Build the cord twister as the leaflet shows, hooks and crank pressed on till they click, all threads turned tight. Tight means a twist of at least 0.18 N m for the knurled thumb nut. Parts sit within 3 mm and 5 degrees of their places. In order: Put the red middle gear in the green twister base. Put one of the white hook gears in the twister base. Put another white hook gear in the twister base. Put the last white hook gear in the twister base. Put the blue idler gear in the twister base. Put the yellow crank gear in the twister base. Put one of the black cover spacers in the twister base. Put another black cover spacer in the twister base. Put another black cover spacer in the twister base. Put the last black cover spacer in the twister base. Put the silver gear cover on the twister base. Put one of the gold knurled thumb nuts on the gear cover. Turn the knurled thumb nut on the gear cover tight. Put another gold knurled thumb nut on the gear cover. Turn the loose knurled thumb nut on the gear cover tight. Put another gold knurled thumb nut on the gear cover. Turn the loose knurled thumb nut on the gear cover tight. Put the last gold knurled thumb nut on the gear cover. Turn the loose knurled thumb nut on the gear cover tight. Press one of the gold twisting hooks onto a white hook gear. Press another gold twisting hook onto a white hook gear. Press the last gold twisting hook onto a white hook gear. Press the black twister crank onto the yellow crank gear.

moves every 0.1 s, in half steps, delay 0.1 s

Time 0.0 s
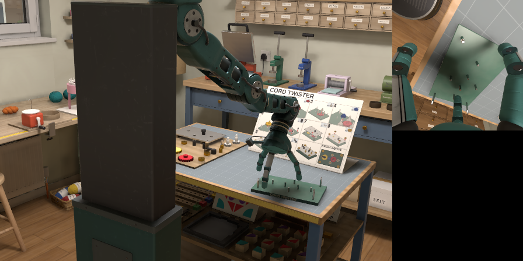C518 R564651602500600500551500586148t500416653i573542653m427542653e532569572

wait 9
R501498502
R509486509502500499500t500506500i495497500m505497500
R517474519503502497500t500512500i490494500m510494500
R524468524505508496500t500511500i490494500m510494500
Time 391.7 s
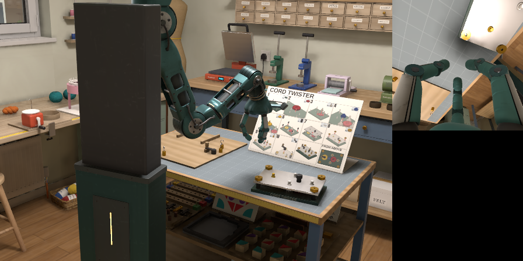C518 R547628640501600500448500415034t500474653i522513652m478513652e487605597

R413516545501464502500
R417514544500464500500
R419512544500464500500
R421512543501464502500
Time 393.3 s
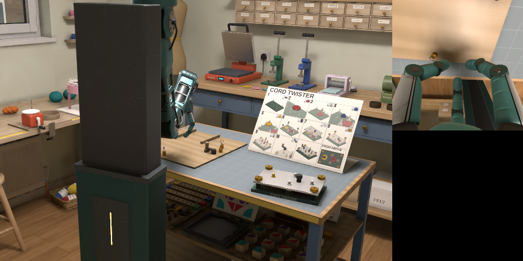C518 R477638676501600500550499413034t500474653i522513652m478513652e470607602

R442536530501476502500
R466536519501486502500
R485528507
R496516501
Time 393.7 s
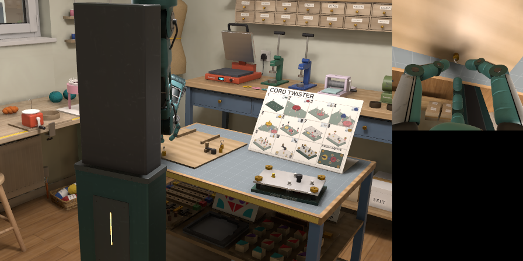C518 R465645683500600499564499424034t500474653i522513652m478513652e468606607

R499506498502500499500
R502500499
hold
hold
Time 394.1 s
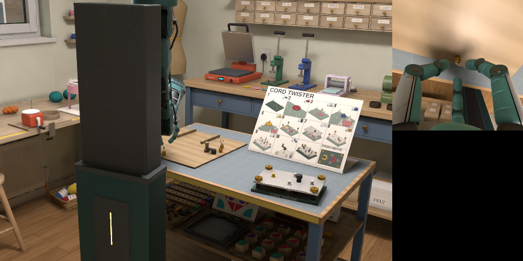C518 R464648683500600500565500424034t500474653i522513652m478513652e468606606

hold
R500518500t500505500i496497500m504498500
R500536500
R500546500t500505500i496497500
R500546500t500505500i495497500m504498500
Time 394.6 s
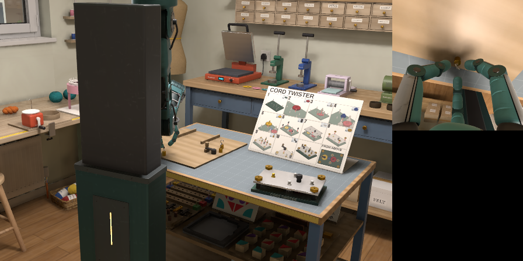C518 R464653683500600500565500424027t500479653i519511653m481511652e468606605

R499534498t500505500m504498500
R499522498t500505500i495497500m504498500
R500510500t500505500i495497500m504498500
Rt500505500i495497500m504498500
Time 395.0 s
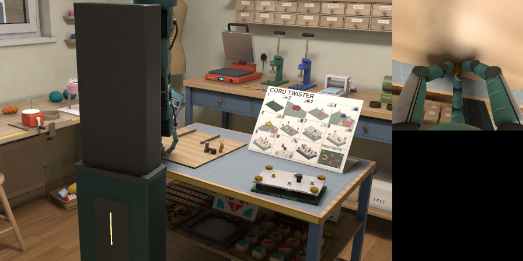C518 R464659683500600500565500424016t500484653i514508653m485509652e468606604

Rt500505500i495497500m504498500
R500500500t500503498i495497497m504498498
R500498500t500508495i488493492m511494493
R500482500t500514491i482490487m518490488
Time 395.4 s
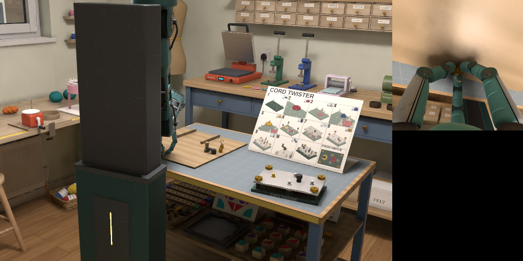C518 R464659683500600500565500424012t500486653i512507653m486508653e468606604

R502460499t500515491i481489487m518489488
R505436496t500514492m518490489
R516418491498504501500t500514493
R543424476498510501500i482490488
